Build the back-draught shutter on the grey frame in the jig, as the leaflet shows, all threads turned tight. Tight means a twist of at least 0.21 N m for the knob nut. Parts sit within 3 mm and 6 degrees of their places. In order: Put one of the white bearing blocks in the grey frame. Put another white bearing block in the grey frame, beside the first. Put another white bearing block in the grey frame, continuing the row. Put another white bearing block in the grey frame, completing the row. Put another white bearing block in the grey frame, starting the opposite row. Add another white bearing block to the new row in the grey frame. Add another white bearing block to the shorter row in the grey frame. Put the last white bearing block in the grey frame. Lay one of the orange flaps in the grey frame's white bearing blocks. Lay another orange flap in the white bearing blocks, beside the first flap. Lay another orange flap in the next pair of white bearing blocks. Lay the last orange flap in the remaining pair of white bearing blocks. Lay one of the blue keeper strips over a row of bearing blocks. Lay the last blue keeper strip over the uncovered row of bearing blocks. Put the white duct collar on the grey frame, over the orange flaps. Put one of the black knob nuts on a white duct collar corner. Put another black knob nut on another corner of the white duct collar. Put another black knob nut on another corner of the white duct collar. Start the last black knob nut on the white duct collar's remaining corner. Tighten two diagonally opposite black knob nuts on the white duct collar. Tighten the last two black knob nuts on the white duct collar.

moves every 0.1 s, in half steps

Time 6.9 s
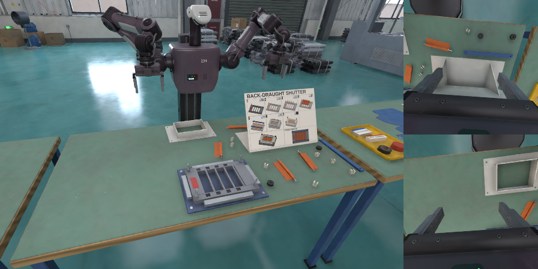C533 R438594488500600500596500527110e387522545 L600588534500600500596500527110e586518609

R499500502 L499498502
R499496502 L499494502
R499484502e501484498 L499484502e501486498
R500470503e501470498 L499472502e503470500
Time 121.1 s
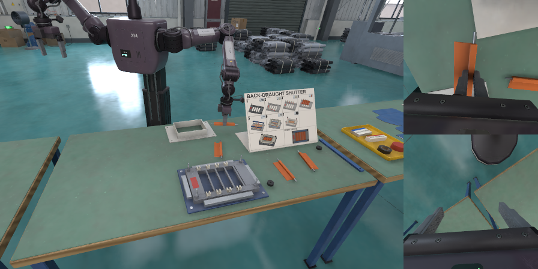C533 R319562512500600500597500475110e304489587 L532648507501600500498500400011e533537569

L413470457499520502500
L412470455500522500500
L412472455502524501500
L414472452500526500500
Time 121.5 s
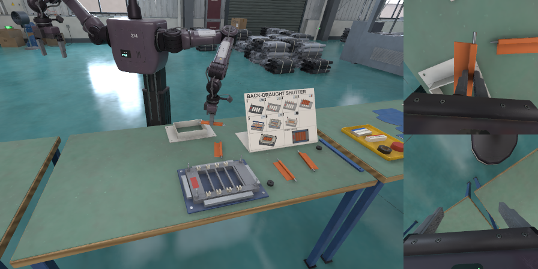C533 R319562512500600500597500475110e304489587 L513642496500600500480500402011e535539560

L416472451500528500500
L416476451500528500500
L417480447499530502500
L419484441499532502500
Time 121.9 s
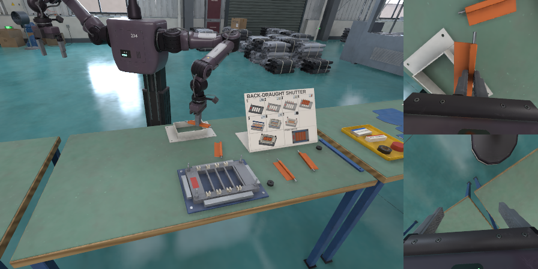C533 R319562512500600500597500475110e304489587 L495637484500600500458500409011e537542542

L421490435500532500500
L423496433500532500500
L424500435500534500500
L422502438500534500500
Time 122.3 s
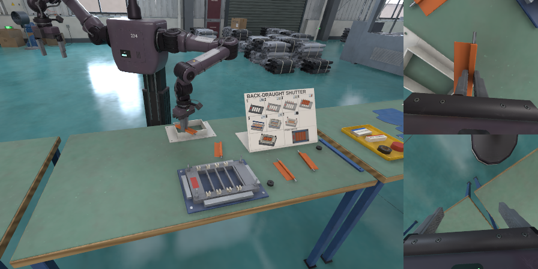C533 R319562512500600500597500475110e304489587 L478637469500600501436501423011e532547518

L419504441499534502500e450510402
L419504441497534500500
L421504442497534500500
L426508452500532500500e436502424
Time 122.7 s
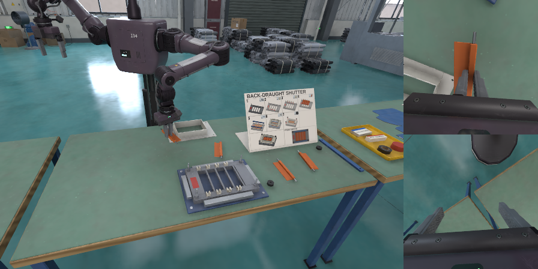C533 R319562512500600500597500475110e304489587 L460639456500600500419500442011e519549498

L446506464500522500500e448496444
L466502476499514502500e466492466
L484500491499508502500e482498484
L497498500
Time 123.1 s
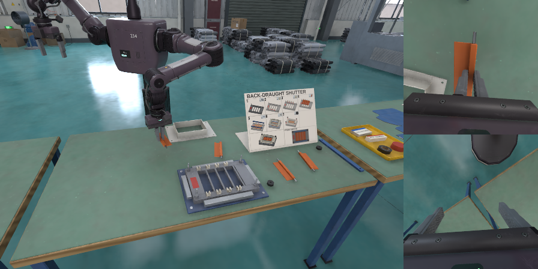C533 R319561512500600500597500475110e304489587 L453639451500600500413500450011e512548489

hold
hold
hold
hold
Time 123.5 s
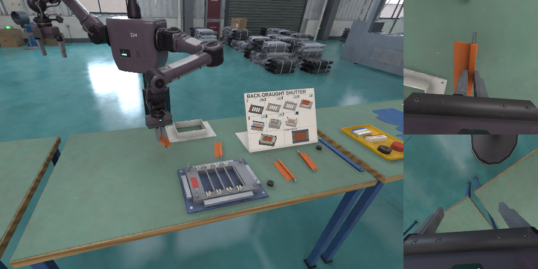C533 R319562512500600500597500475110e304488587 L453640451500600500413500450011e512548490

B500502500
B500508500
B501517500
B501527500
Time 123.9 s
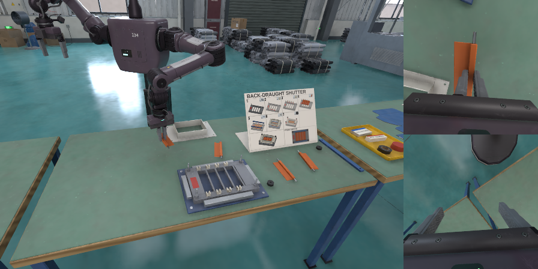C533 R322562511501600500597499475110e307488586 L457639450500600500413500450011e515548489

B502536500
B502543500
B502548500
B502553500
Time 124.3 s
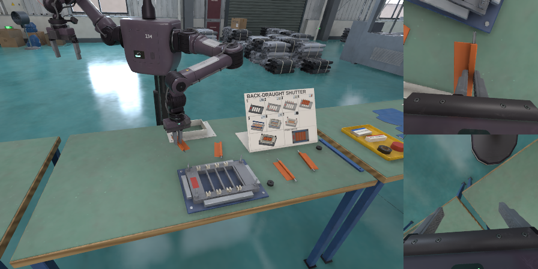C533 R343562505500600500597500475110e324488581 L477640444500600500413500450011e533548483

B502557500
B502559500
B502560500
B503560500
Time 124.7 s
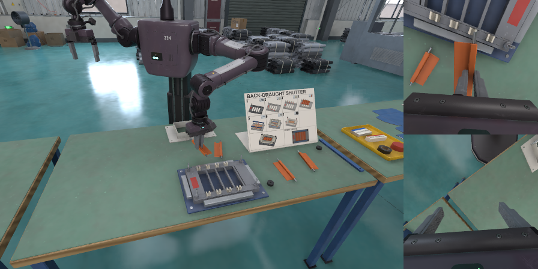C533 R368562497500600500597500475110e349488573 L502640437500600500413500450011e558548476

B503558500
B502555501
B502551500
B502545500
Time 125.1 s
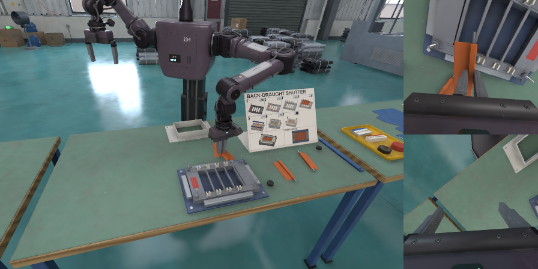C533 R391562490500600500597500475110e373488566 L525640429499600500413500450011e581548468

B502537500
B501529500
B501521500
B500513500
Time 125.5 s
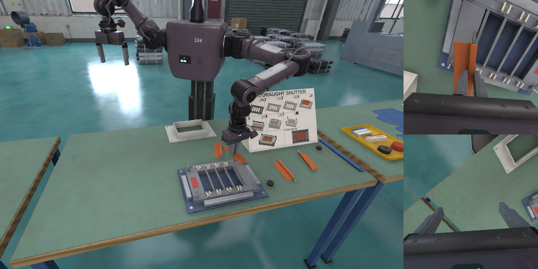C533 R403562486500600500597500475110e386488562 L537640426500600500413500450011e594548464

hold
hold
hold
hold
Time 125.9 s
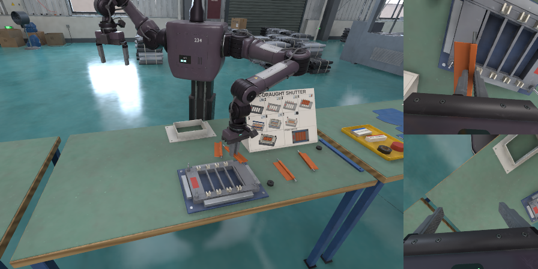C533 R402562487500600500597500475110e387488562 L536639426500600500413500450011e596548464

hold
hold
hold
hold
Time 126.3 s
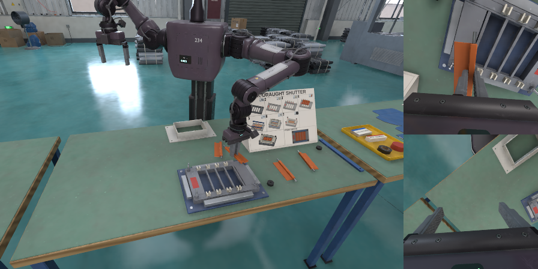C533 R403562486500600500597500475110e387488562 L537640426500600500413500450011e596548464

hold
L497492492500504500500
L496490478500510500500e483490486
L491502452500518500500e465484470
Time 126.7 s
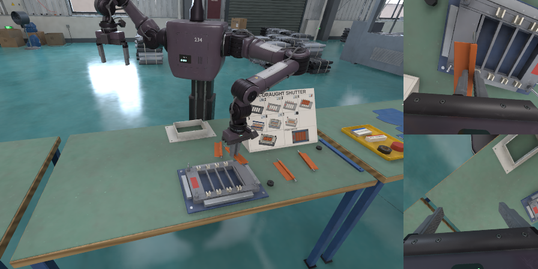C533 R403562486500600500597500475110e387488561 L536639422500600500411500455011e594547463

L488520431500524500500
L490532436498524499500
L491538455497520500500
L497538479497516500500
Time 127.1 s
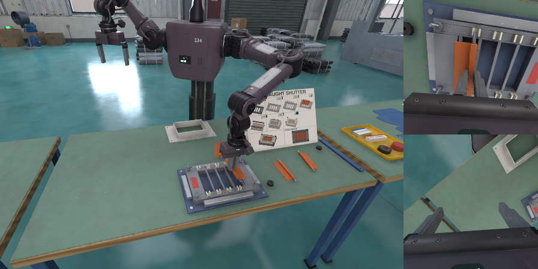C533 R402562486500600500597500475110e387488562 L534647409500600500404500470011e585548456

L500532497499510502500
L500516503499504502500
L500504503500502500500
hold
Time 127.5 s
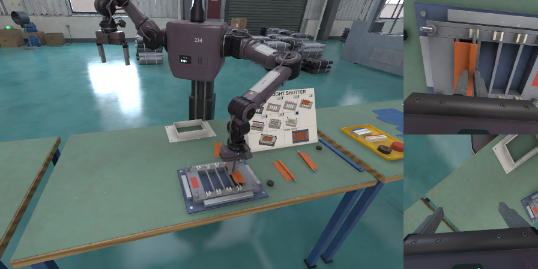C533 R403562486500600500597500475110e387488562 L534650409500600500403500474011e584550455

hold
L500506500
L501512498
L503514500499500502500
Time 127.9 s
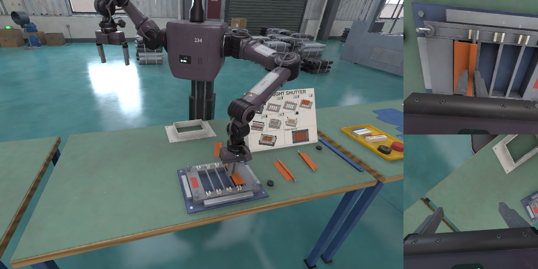C533 R403562486500600500597500475110e387488562 L534652409500600500403500474011e583551455

L502512501
L502506501
hold
hold
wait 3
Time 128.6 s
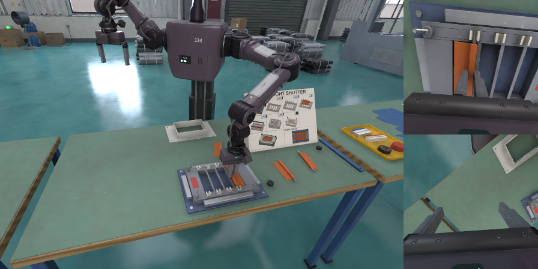C533 R403562486500600500597500475110e387488562 L534654409499600500403499474011e583551455

L503498503
hold
hold
hold
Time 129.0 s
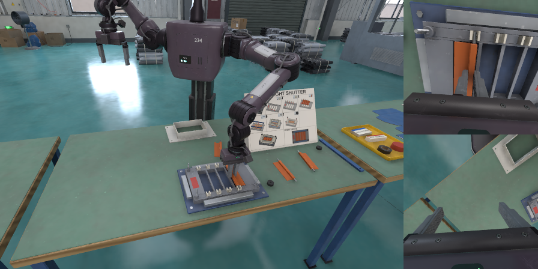C533 R403562486500600500597500475110e387488562 L535654409499600500403499474011e583551455

hold
L500500503500500500514
hold
hold
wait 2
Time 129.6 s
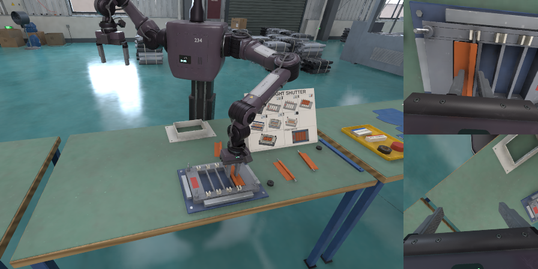C533 R403562486500600500597500475110e387488562 L535654409499600500403499474025e583551455

hold
L500490503
L500474503
L498458514500506500500
L496448539500512500500
